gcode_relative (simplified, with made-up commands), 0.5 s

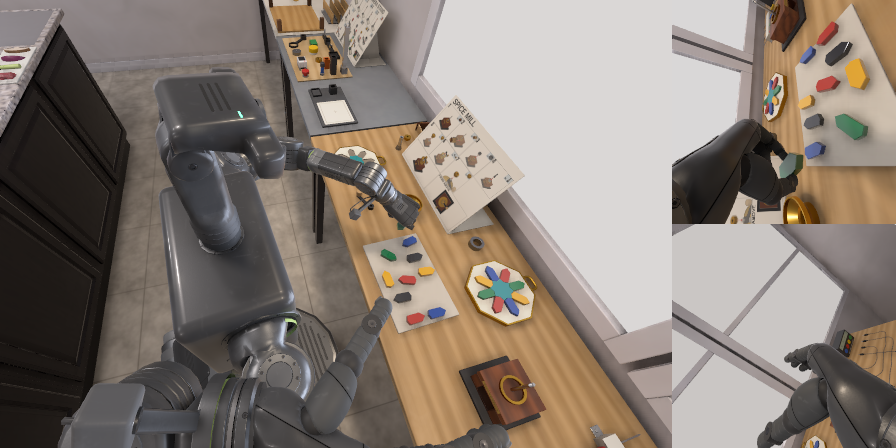R 141 -297 1436, 97 26 3, 26 -97 -2, 96, tips 15 -12 123, 21 106 124, 4 106 125, -13 107 122, -28 104 102. L 496 112 930, 45 20 -87, -42 91 0, 12, tips 15 -28 124, 15 -64 125, 6 -45 63, -10 -43 56, -22 -42 51. Base. Camera 41 -303 1695, 27 51 -82, 92 -38 6

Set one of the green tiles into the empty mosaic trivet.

T1 G91 G1 X-0.1 Y1.0 Z0.2
T2 G91 G1 X-10.9 Y117.0 Z2.8 A-0.1 B0.1 C-9.9 S0.0
